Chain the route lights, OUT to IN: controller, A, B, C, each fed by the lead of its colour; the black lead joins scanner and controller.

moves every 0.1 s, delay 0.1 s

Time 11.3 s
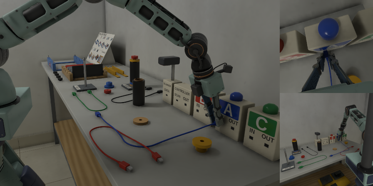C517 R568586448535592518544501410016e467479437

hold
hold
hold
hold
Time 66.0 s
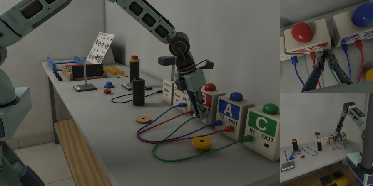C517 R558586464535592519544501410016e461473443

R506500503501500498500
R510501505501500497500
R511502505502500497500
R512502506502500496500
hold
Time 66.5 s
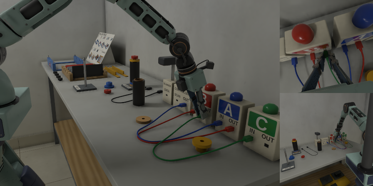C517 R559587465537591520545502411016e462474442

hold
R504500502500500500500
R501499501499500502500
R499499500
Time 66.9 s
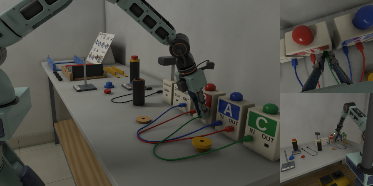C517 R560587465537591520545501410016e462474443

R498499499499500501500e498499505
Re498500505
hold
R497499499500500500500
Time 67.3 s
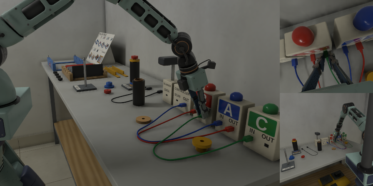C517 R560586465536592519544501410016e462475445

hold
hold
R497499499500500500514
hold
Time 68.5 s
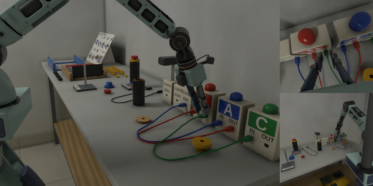C517 R558580464536591519544501410030e458470444

R474448511501518498500
R468454521500522497540
R462466533500525497540e448480534
R461477541500526497540e454488532
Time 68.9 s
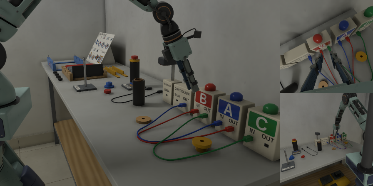C517 R547558469543590510520501402030e439456452

R462488544499527496540e459500538
R463495547498527496531e461512547
R463499550498527496500
R463500550498527496500
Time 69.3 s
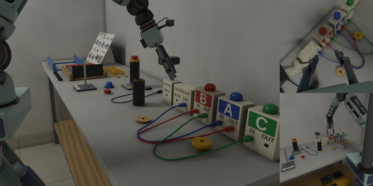C517 R530552487548587491480501402075e420455468

R463500549498526496500
R463501550498526497500
R464503549498524497500
R464505549498521498500
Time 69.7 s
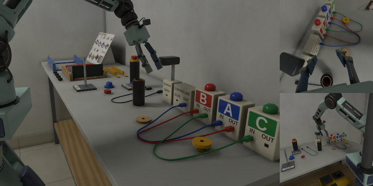C517 R511551511544584467439501420079e408473493

R469507540498515499500
R476509531499510499500
R486512518500505500500
R493513509
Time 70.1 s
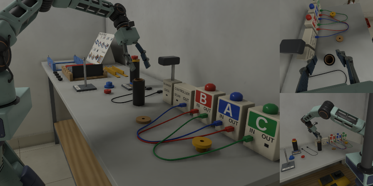C517 R499555528538582457425500434078e408485500

R498510502
R500505501
hold
hold
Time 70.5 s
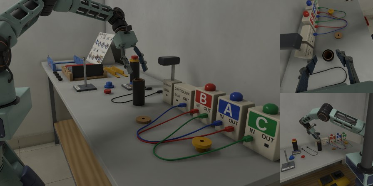C517 R498558529537582457424500435079e408486501

hold
R501508497
R502518495
R503525495499500500500
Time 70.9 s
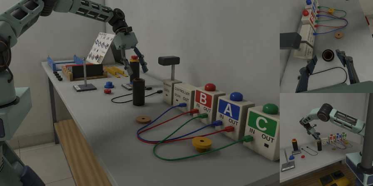C517 R498561528537582457424500435078e408487501

R503527496
R502523497
R500515499
R499508501
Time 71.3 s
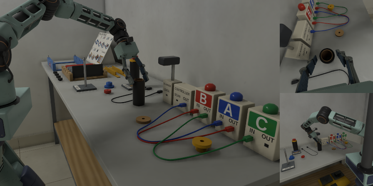C517 R499571527537582456424500435079e409491503

hold
R500500500
R500499500500500500476
hold
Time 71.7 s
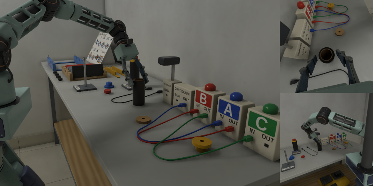C517 R499572527537582456424500435078e408491503

hold
hold
hold
hold
R499489500500500500497
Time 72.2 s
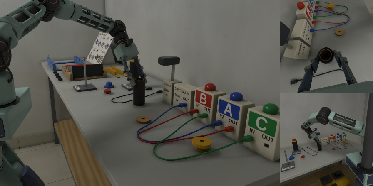C517 R499572527537582456424500435057e408491503

R496477500
R484470503
R470473506
R458482509
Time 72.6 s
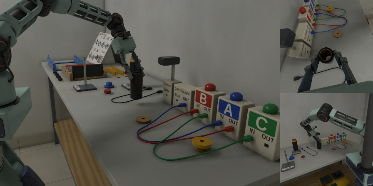C517 R494563528537582457424500435057e406487501

R453492510e465492499
R452499510e466495499
R452500510
R452500509
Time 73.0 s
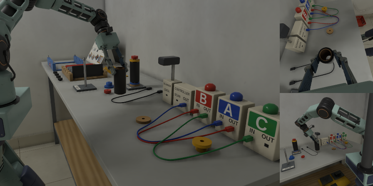C517 R473560532538582457424500435057e392482500

R451500509
R450499510
R453500510
R454504510
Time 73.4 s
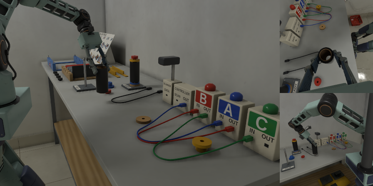C517 R452559536538582456424500435057e379479498

R455510509500500500500
R466517507
R481522504
R493520502
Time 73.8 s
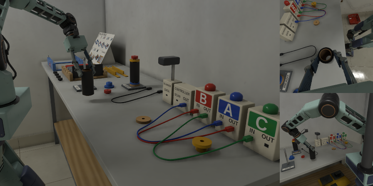C517 R435565540538582456424500435057e370481496

R498516500
R500510499
R500506500
R500503500
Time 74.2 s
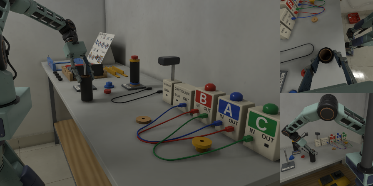C517 R434572540537582456424500435057e369484498

hold
hold
R500500500500500500521
hold
hold
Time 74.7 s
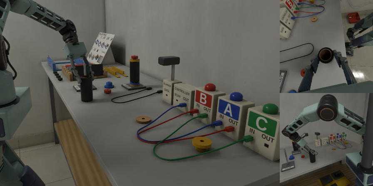C517 R434572540537582456424500435057e369484498

hold
hold
hold
R500498500
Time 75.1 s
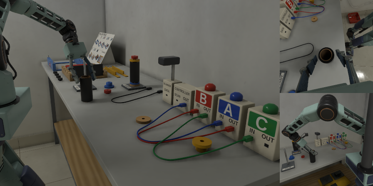C517 R434572540537582456424500435078e369484498

R500489500
R500478500
R500469500e499490494
R500467500
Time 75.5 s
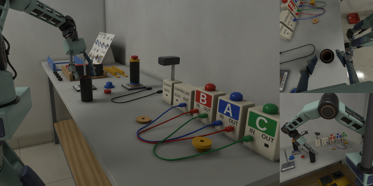C517 R434564540537582457424500435078e369481496

R500478500
R500492500
hold
hold
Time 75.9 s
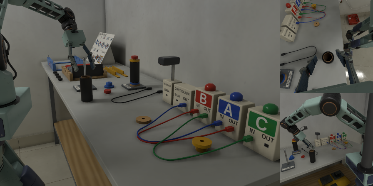C517 R434558540537582457424500435078e369479495

R515503505500496500460
R530505511500490500460
R544508516500482500460
R553508519500476500460
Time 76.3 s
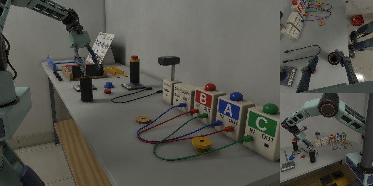C517 R446560544544582462435500424058e374480497

R554508519500473500500
R552508518500473500500
R549507517500472500500
R549507517501471500500
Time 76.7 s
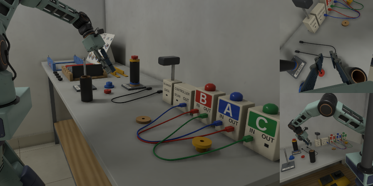C517 R466563551554582479465499406030e380479498

R546507516501472500500
R546507516501472500500
R548507517501471500500
R549508516501472501500
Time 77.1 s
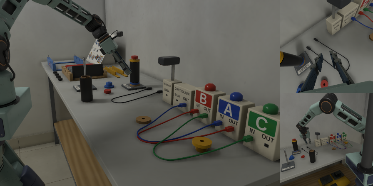C517 R490567559557582506512499401030e397474495

R551509517501472500500
R553511518501472500500
R555515519501472500500
R554519518501474500500
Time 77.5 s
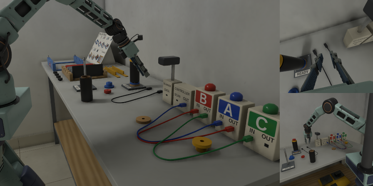C517 R513572567550582528550499414030e424477489

R543523514501480500500
R529525509501487500500
R513523505501493500500
R503518503
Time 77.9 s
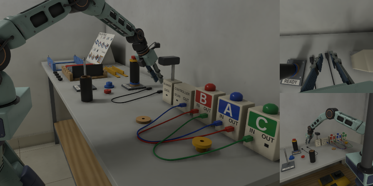C517 R526581571543582537567499425030e441486486

R500511501
R499505501501500500500
hold
R500500500
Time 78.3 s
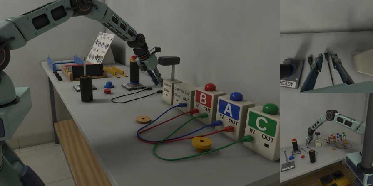C517 R526585571543582538567500426030e443490486

hold
hold
R500508502
R501515503
R502520504500499500500
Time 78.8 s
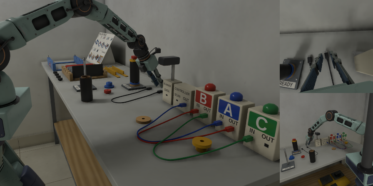C517 R526588572542582538567500426030e444492487

R502521504
R501519502
R500513500
R500507499
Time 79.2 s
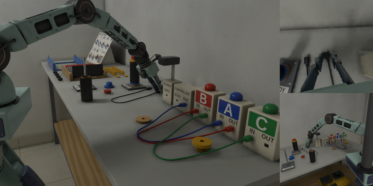C517 R527595573542582539568500427030e445497488

hold
R500507499499500501490
R500507499499500501490
R500507499499500501490
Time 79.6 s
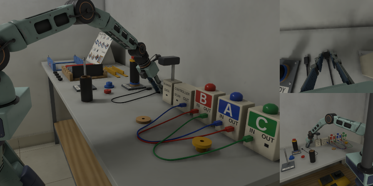C517 R527595573542582540568501427023e446497488

R500507499499500500490
R501507499499500500490
R501506498499500501483
hold
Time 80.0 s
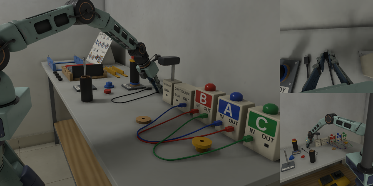C517 R527595573542582540568501427016e446497488

hold
hold
hold
R501493498
R500478498499501501500
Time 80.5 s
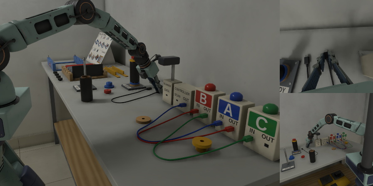C517 R527595573542582540568500427016e446497487

R496457497500502500500
R489448493500504500500
R478454484499505500500
R468467475499505500500
